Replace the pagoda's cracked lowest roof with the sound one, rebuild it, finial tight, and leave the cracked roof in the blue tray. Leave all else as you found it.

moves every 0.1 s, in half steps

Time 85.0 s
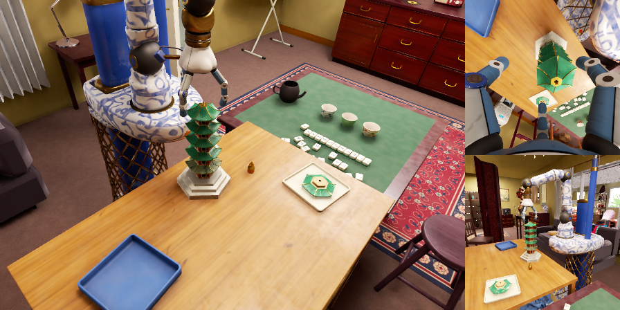C542 R484612426498600495543506590118t500433647i558533647m442533646e438529492

R500558500
R500558500
R500558500
R499558502
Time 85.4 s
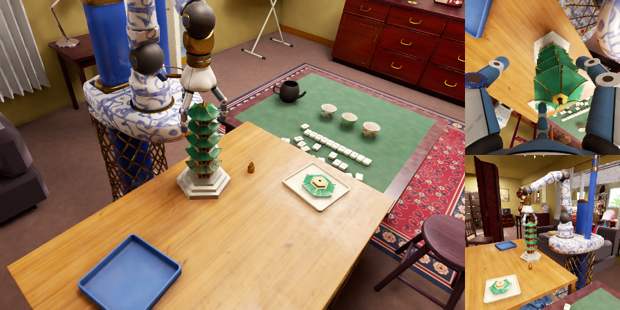C542 R484625426498600495543506590118t500433647i558533647m442533646e442530489

R500550500
R500538500t500504500i498500500m503499500
R498520499t500510500i494497500m508496500
R498506499t500513500i491495500m511494500
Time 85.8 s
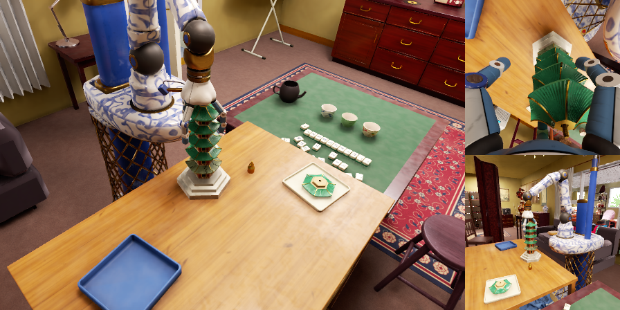C542 R484633426498600495543506590112t500437647i556533647m445532646e444530487

Ri491494499m511494500
R500500500i491494499m499500500
Rt500503500i501501500
Rt500503499
